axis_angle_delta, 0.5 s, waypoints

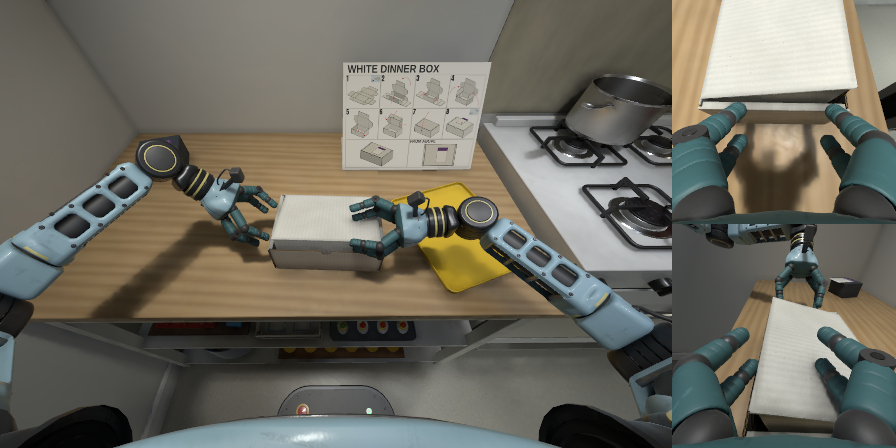R 430 -45 966, 5 98 -21, 100 -3 8, 64, tips 18 -41 131, 19 40 131, -19 41 131, -19 -34 130. L 478 165 933, -2 -67 -74, -100 3 0, 75, tips 18 48 131, 19 -44 132, -19 -48 131, -19 48 131. Base. Head 0 52. Camera 128 0 1373, 61 0 -79, 0 -100 0

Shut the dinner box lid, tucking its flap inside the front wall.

right position: 0.0 0.1 -1.6; rotation: 0.00 1.00 0.00 7.1; gripper: 6.8; thumb: 0.0 -0.1 0.0; index: 0.0 0.2 0.0; middle: 0.0 0.0 0.0; ring: 0.0 -0.7 0.0
left position: 0.0 3.1 3.7; rotation: 0.58 -0.55 -0.60 0.2; gripper: 8.0; thumb: 0.1 0.1 0.0; index: 0.0 -0.3 0.0; middle: 0.0 0.0 0.0; ring: 0.0 0.0 0.0
base: 0.0 0.0 0.0
